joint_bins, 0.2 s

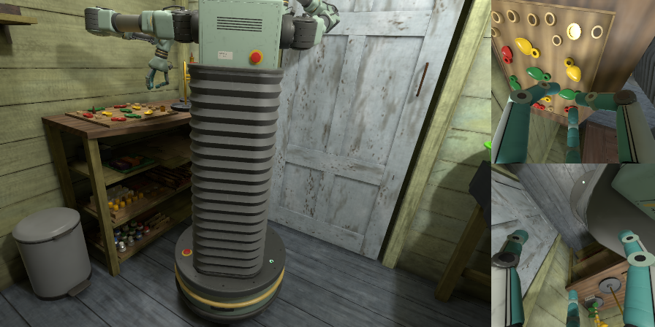R joints 103 27 -49 140 -98 138 162, 238 -137 1171, 0 0 -100, 0 100 0, 142, tips 0 -82 147, 71 41 147, -71 41 147. L joints 101 86 -109 135 -145 122 -70, 287 455 948, -6 28 -96, 21 -94 -28, 34, tips 0 12 133, 27 -15 146, -27 -15 146. Torso joints 385. Base. Camera -997 -95 1117, 92 5 -39, 8 -100 6

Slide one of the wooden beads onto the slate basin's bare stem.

128 128 128 128 128 128 128 255 128 128 128 128 128 128 128 128 128 117 157 124 127 106 125 109 62 128 128 128 128 128 128 128 128 128 128 128 128 128
